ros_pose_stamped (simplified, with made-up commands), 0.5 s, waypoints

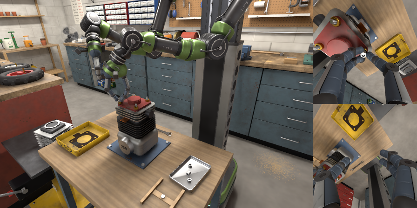R 534 -335 310, 0 0 -100, -59 -81 0, 70, tips 0 -45 145, 12 43 147, -12 43 146. L 589 -146 257, 0 0 -100, 70 -71 0, 4, tips 0 11 146, 12 -11 147, -12 -9 147. Base. Camera 1027 395 549, -70 -56 -44, -61 79 -4
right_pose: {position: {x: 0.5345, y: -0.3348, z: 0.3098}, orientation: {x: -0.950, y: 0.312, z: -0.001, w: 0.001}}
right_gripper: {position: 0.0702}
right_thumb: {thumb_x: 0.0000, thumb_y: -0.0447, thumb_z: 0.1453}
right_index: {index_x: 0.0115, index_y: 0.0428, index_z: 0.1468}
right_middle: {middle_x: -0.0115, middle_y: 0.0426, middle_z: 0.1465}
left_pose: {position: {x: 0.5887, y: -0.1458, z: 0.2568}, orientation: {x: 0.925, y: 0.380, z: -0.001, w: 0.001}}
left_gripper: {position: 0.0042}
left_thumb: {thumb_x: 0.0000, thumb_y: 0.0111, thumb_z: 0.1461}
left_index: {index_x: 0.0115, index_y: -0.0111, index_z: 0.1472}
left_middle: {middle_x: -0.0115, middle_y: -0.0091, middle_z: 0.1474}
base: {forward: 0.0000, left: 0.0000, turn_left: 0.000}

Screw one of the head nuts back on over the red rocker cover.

right_pose: {position: {x: 0.5349, y: -0.3344, z: 0.3095}, orientation: {x: -0.952, y: 0.307, z: -0.001, w: 0.000}}
right_gripper: {position: 0.0712}
right_thumb: {thumb_x: 0.0000, thumb_y: -0.0448, thumb_z: 0.1453}
right_index: {index_x: 0.0115, index_y: 0.0431, index_z: 0.1469}
right_middle: {middle_x: -0.0115, middle_y: 0.0429, middle_z: 0.1465}
left_pose: {position: {x: 0.5858, y: -0.1470, z: 0.2561}, orientation: {x: 0.997, y: -0.076, z: 0.023, w: 0.000}}
left_gripper: {position: 0.0000}
left_thumb: {thumb_x: 0.0000, thumb_y: -0.0024, thumb_z: 0.1389}
left_index: {index_x: 0.0115, index_y: -0.0011, index_z: 0.1428}
left_middle: {middle_x: -0.0115, middle_y: -0.0003, middle_z: 0.1430}
base: {forward: 0.0000, left: -0.0001, turn_left: -0.001}
